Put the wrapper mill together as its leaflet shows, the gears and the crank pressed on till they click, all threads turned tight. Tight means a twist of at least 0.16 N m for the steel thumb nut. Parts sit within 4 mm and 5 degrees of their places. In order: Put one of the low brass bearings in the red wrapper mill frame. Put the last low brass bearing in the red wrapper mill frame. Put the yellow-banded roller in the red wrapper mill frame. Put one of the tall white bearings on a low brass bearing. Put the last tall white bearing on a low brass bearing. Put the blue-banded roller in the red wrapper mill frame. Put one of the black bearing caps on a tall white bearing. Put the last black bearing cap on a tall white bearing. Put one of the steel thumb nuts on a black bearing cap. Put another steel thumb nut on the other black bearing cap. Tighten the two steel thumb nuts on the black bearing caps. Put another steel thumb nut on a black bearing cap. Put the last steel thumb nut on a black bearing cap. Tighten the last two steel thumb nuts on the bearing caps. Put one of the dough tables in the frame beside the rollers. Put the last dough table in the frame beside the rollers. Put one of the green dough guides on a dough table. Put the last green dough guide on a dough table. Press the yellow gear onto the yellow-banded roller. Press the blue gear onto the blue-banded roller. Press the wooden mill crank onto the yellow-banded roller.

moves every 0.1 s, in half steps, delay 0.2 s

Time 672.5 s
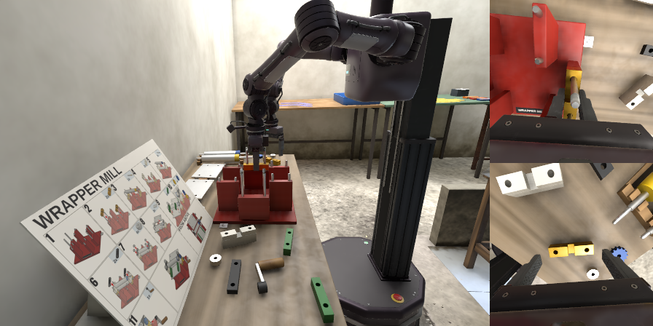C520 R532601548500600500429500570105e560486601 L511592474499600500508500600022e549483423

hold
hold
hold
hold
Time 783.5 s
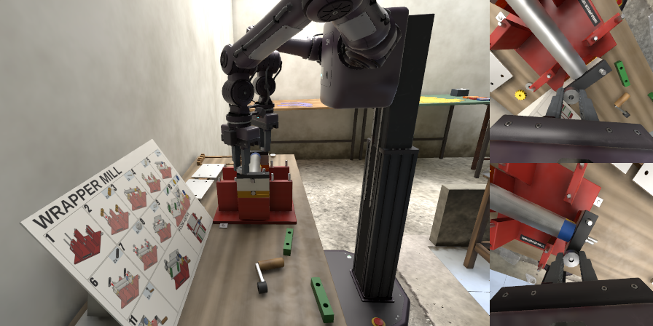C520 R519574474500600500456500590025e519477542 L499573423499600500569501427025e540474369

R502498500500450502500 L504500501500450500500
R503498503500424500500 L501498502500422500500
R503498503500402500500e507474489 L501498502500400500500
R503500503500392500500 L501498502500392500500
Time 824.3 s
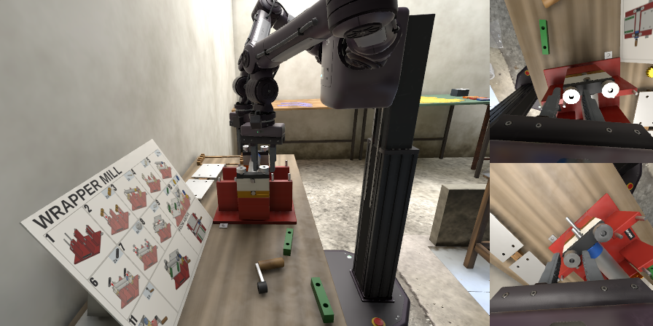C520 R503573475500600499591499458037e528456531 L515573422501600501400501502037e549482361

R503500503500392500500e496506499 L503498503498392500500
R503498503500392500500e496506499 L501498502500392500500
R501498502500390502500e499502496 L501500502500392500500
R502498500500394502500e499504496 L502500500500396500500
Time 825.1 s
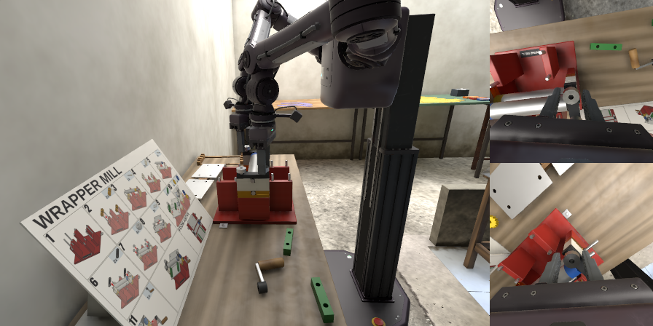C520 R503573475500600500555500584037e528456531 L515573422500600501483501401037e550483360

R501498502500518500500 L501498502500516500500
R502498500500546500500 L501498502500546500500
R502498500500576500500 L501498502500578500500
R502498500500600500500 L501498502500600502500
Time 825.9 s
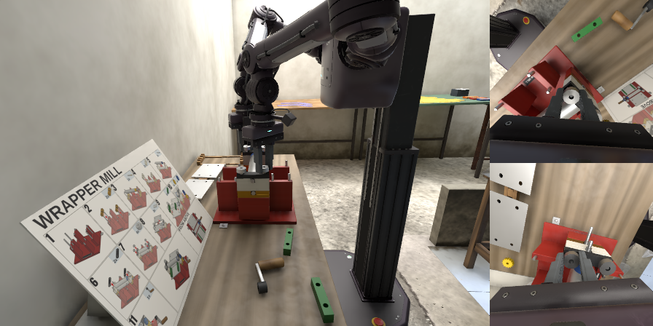C520 R503573475500600500600500505025e523464537 L515573422501600500410501456027e549482361

R500498500498612500500 L503498503500610500500e495492503
R500498500500612500500 L503498503502610500500
R500498500498610500500 L503498503500610500500
R498498500498610500500 L503498503500610500500e495492505
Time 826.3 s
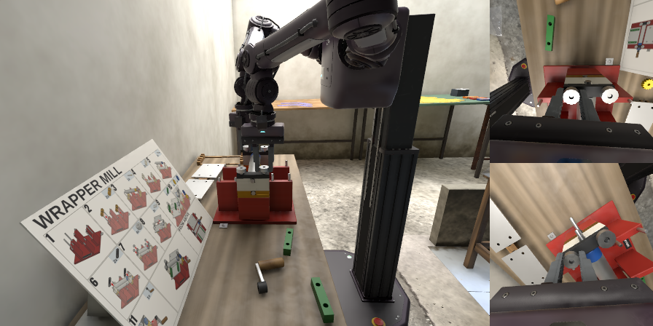C520 R503574475500600500562500422025e521472541 L515573421501600500412501547027e549481361

R498498501498612500500e494528507 L503498503502610500500
R498498501498612500500e498508500 L503498503500610500500
R498498501498610500500e499506498 L504498501500610500500
R498498501498610500500e500500500 L504500501500610500500
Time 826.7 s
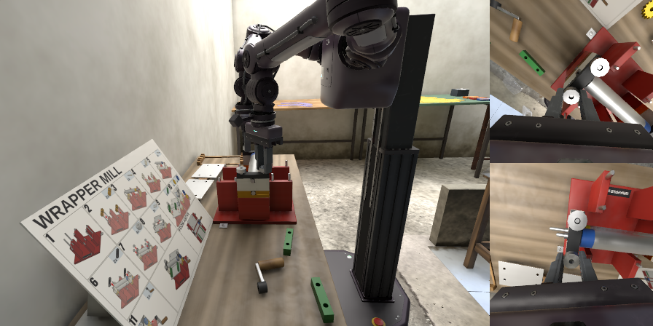C520 R503574475500600500493500400025e519477543 L515573422501600499467501594027e548480362

R497498503500612500500e500502502 L504500501500610500500
R499498504500612500500e500500498 L502500500500610500500
R499498504500610500500e500498498 L502500500500610500500
R499498504500610500500e500498500 L502500500500610500500
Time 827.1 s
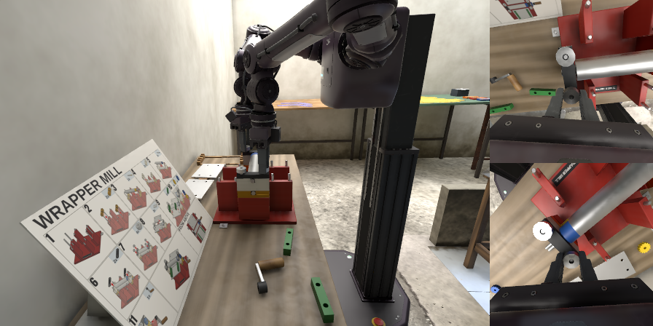C520 R503574475500600499421499439025e519477543 L515573422500600499548501588027e549479362

R499498504500612500500e499502496 L502500500500610500500
R499498504500612500500e499504496 L502500500500610500500
R501498504500610500500e500496498 L502500500500610500500
R501498504500610500500e500500500 L501500502500610500500
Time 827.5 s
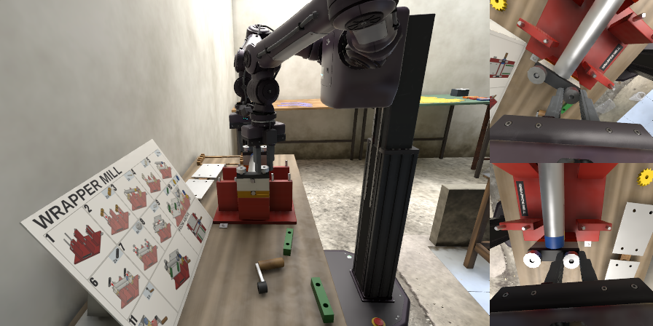C520 R503574475499600499402500519025e519477542 L515573422500600500598500522027e549478362

R501500504500610500500e500500500 L501500502500610500500
R501500504498606500500e500502500 L501500502500606500500
R501498504498588500500 L501500502500586500500
R501498502498562500500 L501498502500562500500
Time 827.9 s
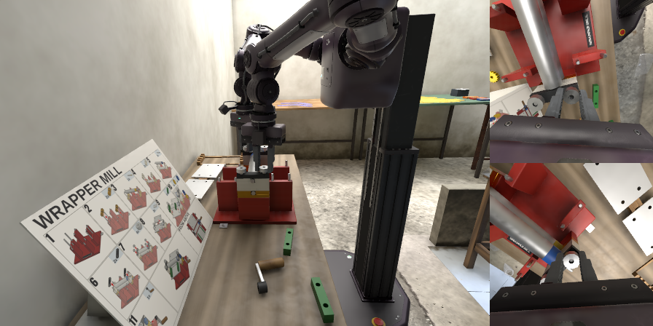C520 R503574475499600500448500585025e519477542 L515573422500600500582500442027e549477362

R503498503498534500500 L501498502500534500500
hold
hold
R503498503500494500512 L501498502500496500511
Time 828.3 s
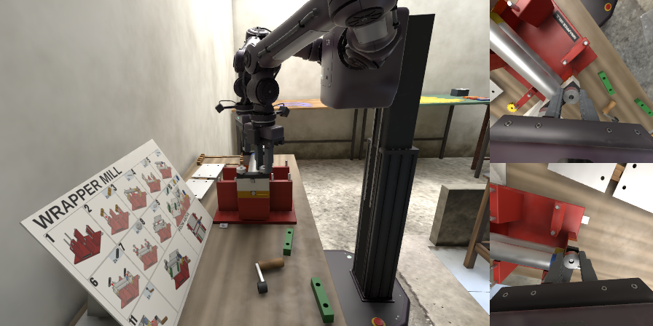C520 R503574475499600500476500597025e519480543 L515573422500600500561500421027e549477362

R503498503500488500500 L501498502500490500500
R503498503498472500500 L501498502500472500500
R503498503500450500500e502484490 L501498502500450500500
R503498503500422500500 L504500501500424500500
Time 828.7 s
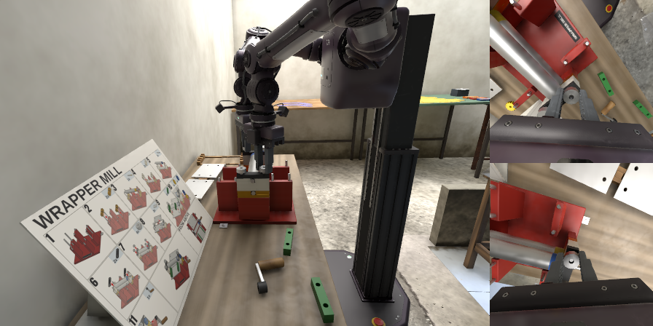C520 R503574475499600500461500592031e519479543 L515573422500600501573500432038e549477362

R502498500500400498500 L504500501500402500500e497498503
R502500500502394500500 L504498501498392500500
R502500500500392500500e509468482 L502496500498392500500
R503498503500392500500 L502498500500392500500
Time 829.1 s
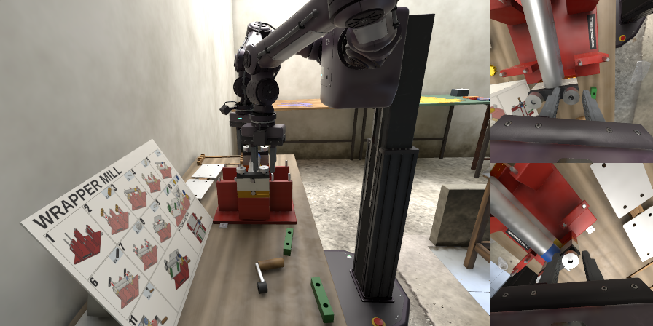C520 R503574475500600500413499550037e520473541 L515573422500600500599500489038e549477362

R501498502500392500500 L501498502500392500500
R501498502502392500500e512468478 L503500503500392500500
R501498502502392500500 L503500503500392500500
R504498501500392500500 L502498500500392500500e497502503
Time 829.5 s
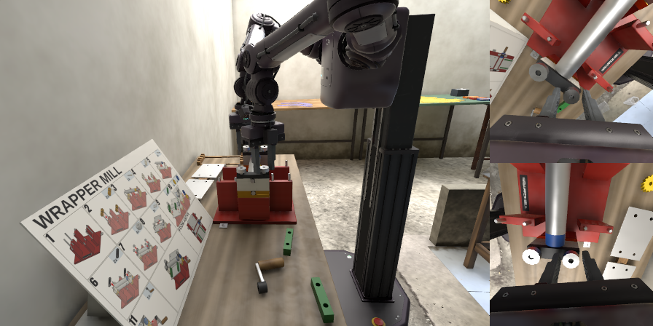C520 R503574475500600501405500469037e523466537 L515573422501600500575499566038e549479362

R503498503500392500500 L502498500498390500500
R501498502500392500500e517468473 L501498502500392500500
R501500502500392500500 L503498503500392500500
R502498500500392500500e508488485 L504498501500392500500e498500501
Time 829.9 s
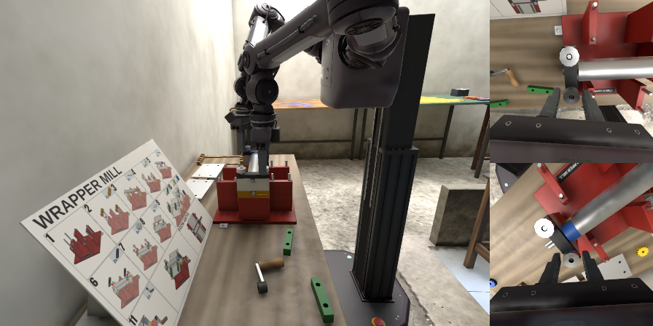C520 R503574475499600501468501405037e526459532 L515573422500600501491499600038e549480361

R502498500500392500500e501498496 L502498500500392500500
R501498502500390500500e500500498 L501498502500392500500
R501500504500390500500e500502498 L503498503500390498500
R501498502500392500500e498504501 L501498502500390498500
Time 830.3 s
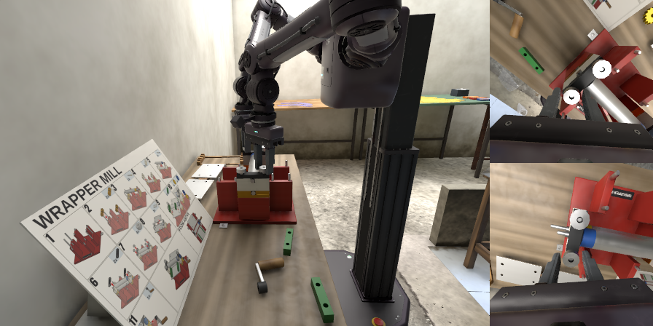C520 R503574475499600501540501408037e527456530 L515573421500600501427499568038e550481361

R504498501500392502500e500500498 L501498502498392500500
R504498501500392502500e501498494 L501498502498392500500
R502498500502392500500e499504498 L503498503500392500500
R502498500502392500500e496508501 L502498500500392500500
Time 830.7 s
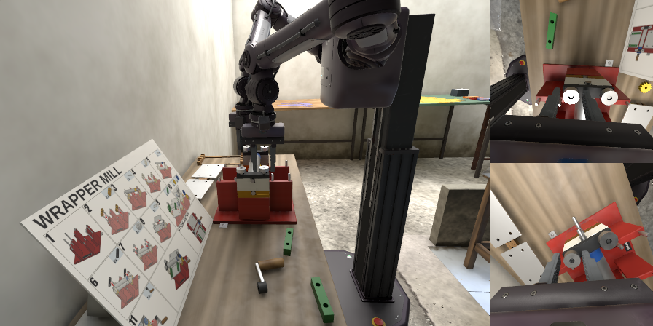C520 R503574475498600500595501468037e528456530 L515573422500600501400500491038e550482361

R502500500500392500500e498504500 L502500500500392500500
R501500502500392500500e499502498 L501500502500392500500
R503498503500396500500e496508501 L503498503500396498500
R503498503500414500500 L502498500500414498500
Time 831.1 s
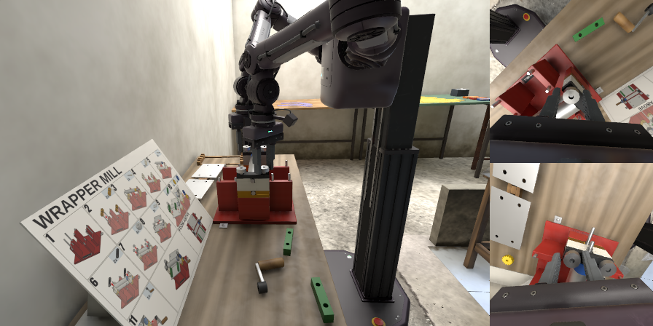C520 R503574475499600499582501557037e528456531 L515573422500600501448500415038e550483361

R501498502500438500476 L502498500500438500476
R502498500502464500500 L502498500500464500500
hold
R501500502500518500500 L501498502500516500500
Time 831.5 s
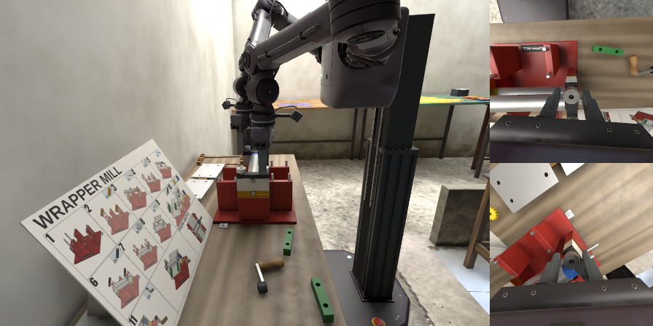C520 R503574475499600500553501585037e529455529 L515573421500600501486501401034e550484360

R501498504498546500500 L501498502500546502500
R501498502498576500500 L501498502500578502500
R501498502500600500500 L501498502500600502500e497490503
R500498502500610502500 L501498502500608502500
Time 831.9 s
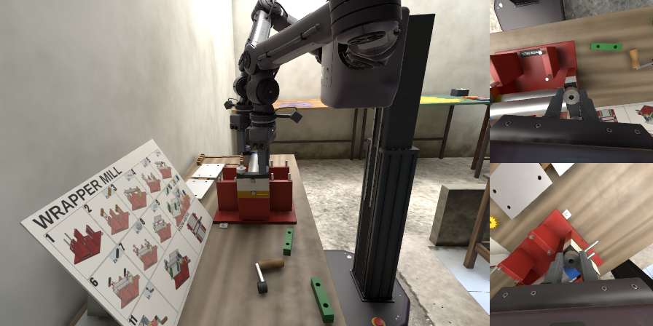C520 R503574475500600500584501555027e527457532 L515573422500600501445501416027e550484360

R500498502500610502500 L501498502500610502500
R500498500498610501500 L501498502500610502500
R500498502498610501500 L501498502500610502500e495494505
R500498502498610501500 L503498503500610502500
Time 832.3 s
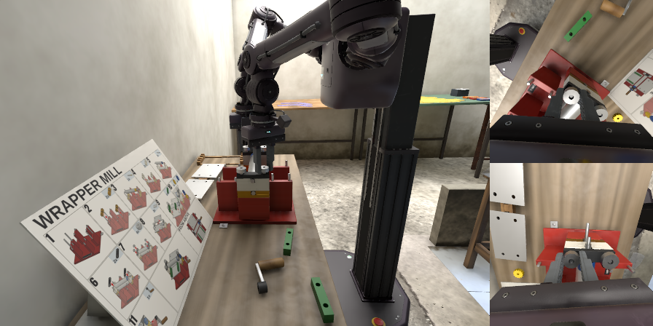C520 R503574475499600500596501473026e523465537 L515573422501600501401501485027e550483361

R500498502500610502500 L503498503500610502500
R500498502500610502500 L503498503500610502500e497494503
R500498502500610502500 L503498503501610502500
R500498502500610502500 L503498503502610500500
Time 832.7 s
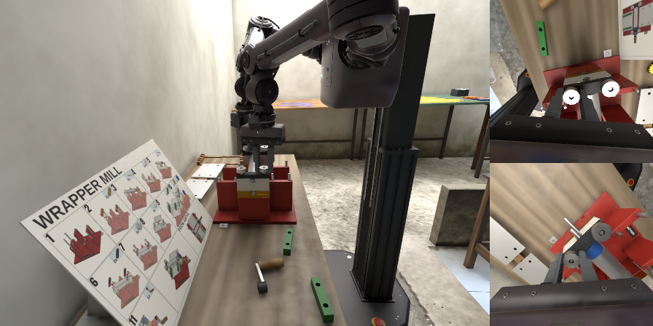C520 R503574475499600501544501410026e520472541 L515573422501600500423500564027e549481361

R500498502500610502500e495520503 L503498503500612500500e495494503
R501500502498610500500e499504498 L503498503502610500500
R501500502498610501500e501494496 L503498503502610500500
R501500502500610502500e500502494 L501498502500610502500
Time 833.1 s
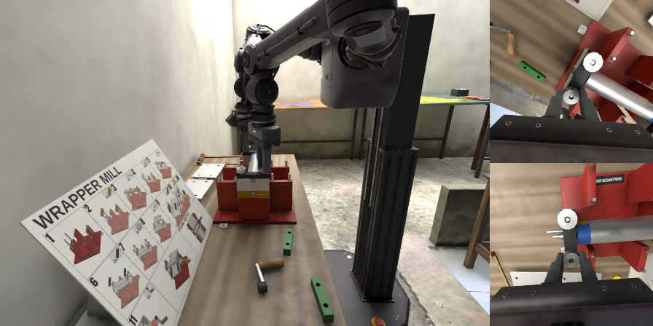C520 R503574475500600501472501404025e519477542 L515573422501600500487500599027e549480362

R501500502500610502500e499504496 L501498502500610500500
R501500502498610501500e500504502 L501498502500610500500
R501500502498610501500e500502500 L501498502502610500500
R501500502500610502500e499506498 L501498502502610500500
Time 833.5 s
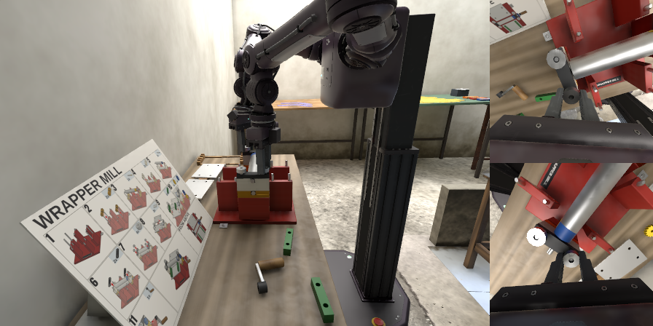C520 R503574475500600501406500467025e519477542 L515573422501600500573500568027e548479362

R500500502500610502500e500496498 L501498502500610502500
R500500500498610501500 L501498502500610500500
R500500502500610502500e500502500 L501498502500612500500e498494501
R500500502498610501500e500500500 L501498502500610500500
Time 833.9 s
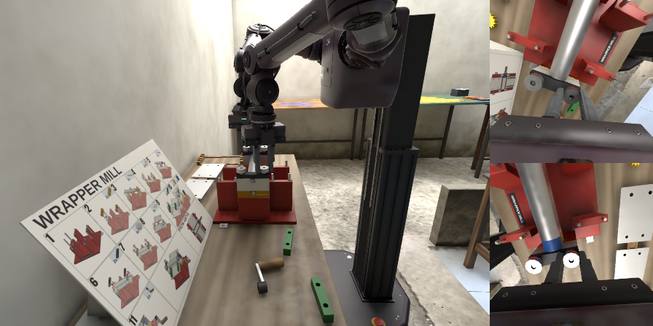C520 R503574475500600501408500539025e519478542 L515573422500600500600500501027e548478362

R500500502498606501500 L501498502502606500500
R500500502500586502500 L501498502500588500500
R500498502500562502500 L501498502500562500500e500490500
R500498502500534502500 L501498502501532502500
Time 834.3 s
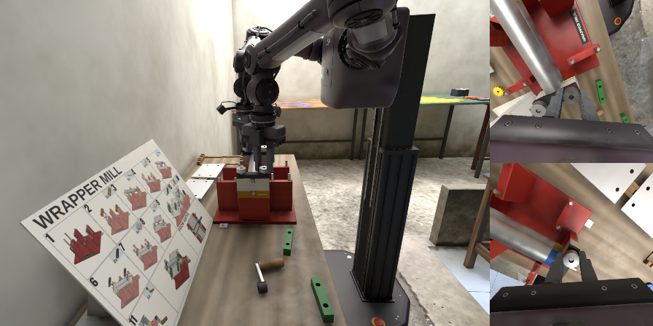C520 R503574475500600500461500592025e519480543 L515573422500600500572500431027e548477362

L501498502500510502500
hold
hold
R501498502500500500500 L501498502500500500500
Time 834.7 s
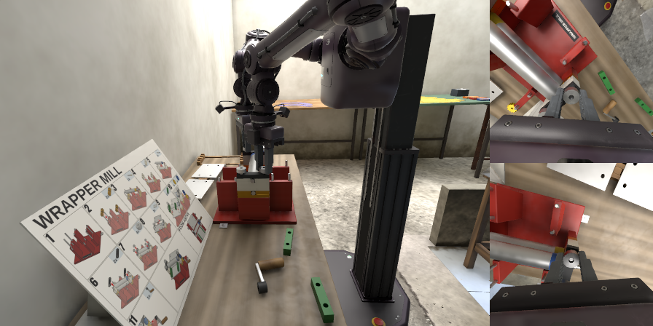C520 R503574475500600500476500597025e519482543 L515573422500600500561500421027e549476363

hold
hold
hold
R501498502500500500500
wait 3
R500498502500494502512 L501498502500496500510
R500498502500486502500e502484492 L501498502500488500500
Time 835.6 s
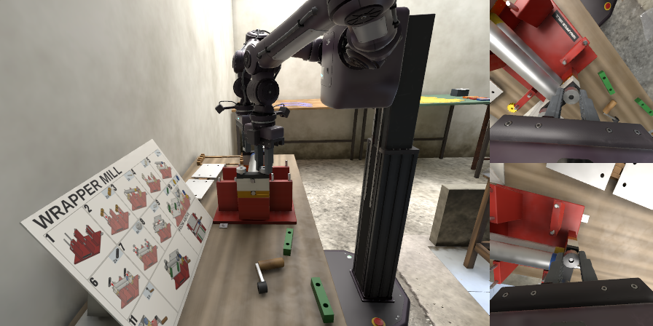C520 R503574475500600500476500597025e519482544 L515573422500600500561500421027e549476363

R500498502500470502500e505468489 L501498502500472500500
R501500502500450500500 L501498502500452500500
R501500502498422500500 L501498502500424500500
R502498500498402500500 L504500501500402500500
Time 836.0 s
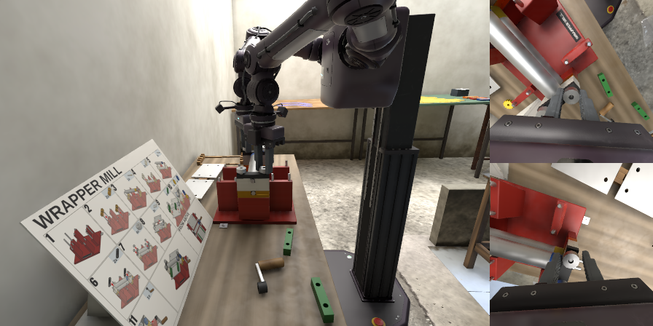C520 R503574475500600500455500589037e519477542 L515573422500600500577500436037e549477363

R504498501500394500500 L504500501500392500500e500504498
R506498501500392500500 L504498501500392500500
R504498501500392500500 L504498501500392500500
R501498502500392500500e509470482 L504498501500392500500e500504500
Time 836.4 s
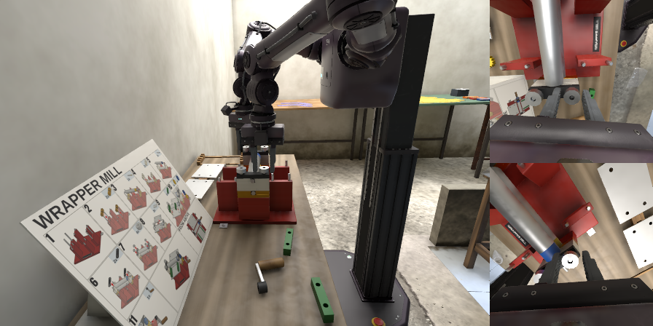C520 R503574475501600500409501541037e521472540 L515574422500600500600500500037e549478362

R501498502498390500500 L501498502500392502500
R501498502498392500500e512468478 L501498502500392500500
R503498503500392500500 L501498502500392500500
R504498501500392502500 L501498502500390500500
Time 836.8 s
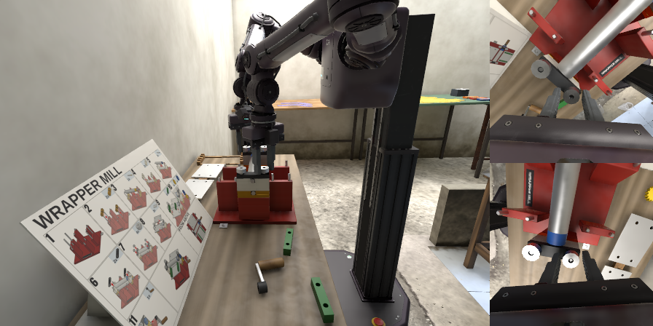C520 R503574475501600500409501459037e523465537 L515573422500600500568500574037e549479362

R502498500498392500500e517472475 L504500501500390500500e498502501
R501498502498392500500 L504498501500392500500
R501498502500392500500e511482480 L501498502500392500500
R501498502500392500500e503496488 L501498502500392500500
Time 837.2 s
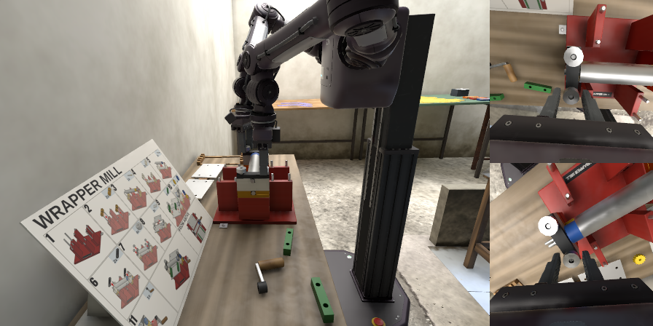C520 R503574475502600500479501402037e527458531 L515573422500600500480500598037e549481361

R501500502498392500500e499504498 L502498500500392500500
R501500502498392500500e498504500 L502498500500392500500
R503498503500390500500e499502498 L503498503500392500500
R504498501500392502500e499502496 L503498503500392500500
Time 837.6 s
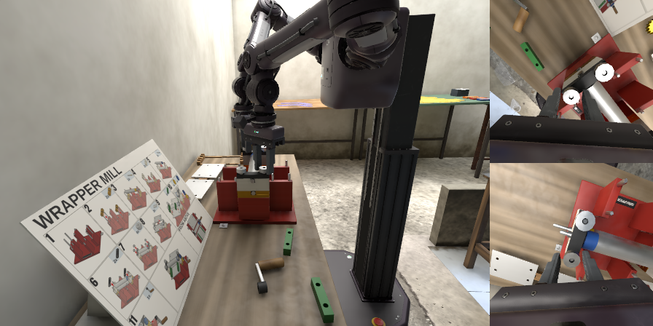C520 R503574475501600501549500413037e527457530 L515573421500600500420500560037e550482361

R502500500498392500500e498504500 L503500503500390500500
R501498502500392500500e498504501 L501500502500390500500
R501498502500392500500e501500496 L500498500500392500500
R502500500500392500500e501500496 L502498500500392500500
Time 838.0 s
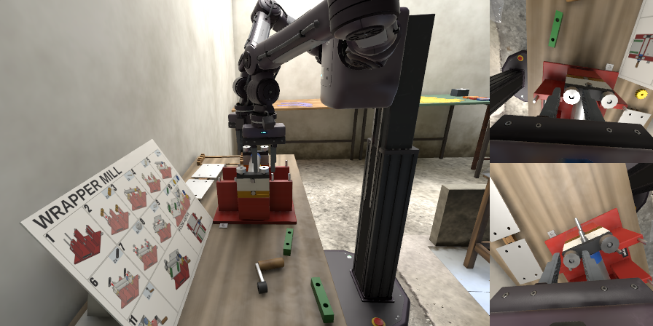C520 R503574475500600501599500488037e527457530 L515574422500600500405500470037e549482361

R502500500500392500500e498502500 L504498501500392498500
R503498503500394500500e500500500 L503498503500396500500
R501498502500414500500e498504501 L501498502500414500500
R501498502500438500476 L501498502500438500476
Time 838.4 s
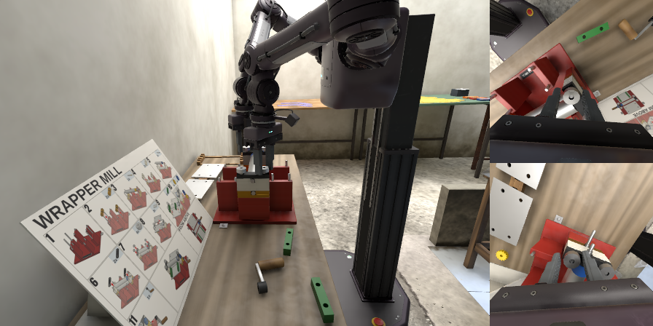C520 R503574475499600501576500565037e527457530 L515573421500600500457500410037e550483361

R502498500500464500500 L501498502500464500500
hold
R502498500498518500500 L502498500500518500500
R501498502498546500500 L503498503500546500500
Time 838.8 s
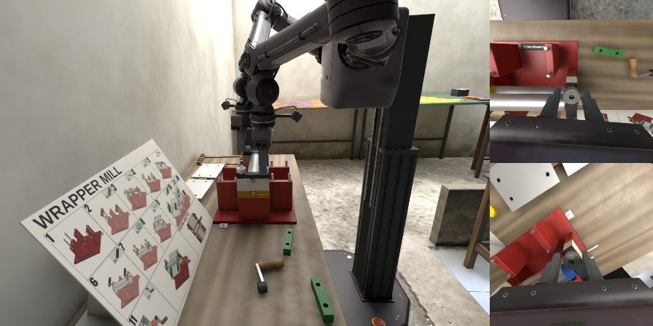C520 R503574475499600501553500585030e528456530 L515573422500600500486500401027e550484361

R501498502500574500500 L503498503500574500500
R501498502500596500500 L503498503500594500500e498492501
R501500502500604500500 L503498503500604500500
R501500502500604500500 L504498501500606500500
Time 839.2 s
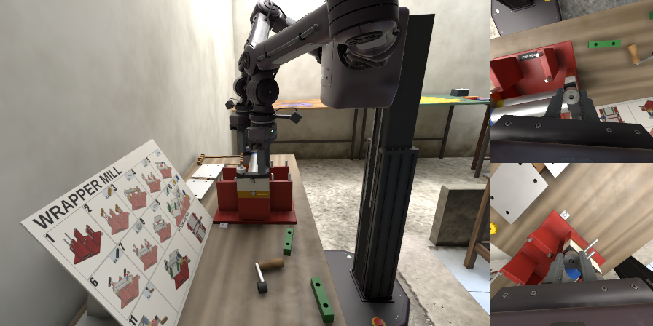C520 R503574475500600501588500547025e525461534 L515573422500600500438500421027e549483361

R501500502500606500500 L502498500500606500500e497494503
R501500502502606500500 L502498500500606500500
R501500502502606500500 L502498500500604500500
R500500502500606500500 L502498500500606502500e497494505
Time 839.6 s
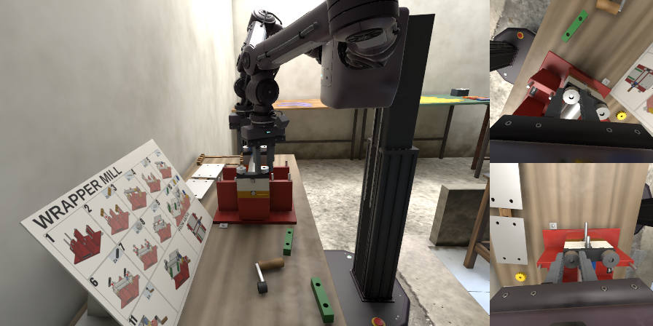C520 R503574475500600501595500469025e522468538 L515573422500600500400500491027e549482361

R500500502500606500500 L502498500500606502500
R500500502502606500500 L502498500500604500500
R500500502502604500500 L501498502500604500500
R500500502502606500500e497514503 L501498502500606502500e497492503
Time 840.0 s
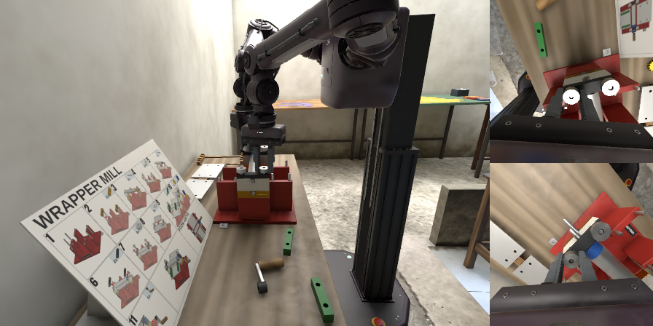C520 R503574475501600501543500410025e520476541 L515574422500600500424500565027e549481361

R500500502502606500500e499502496 L501498502500606502500
R500500502502604500500e500496498 L501498502500606500500
R500500502502606500500e500500500 L501498502500606500500
R500500502502608500500e499504496 L501498502500606500500
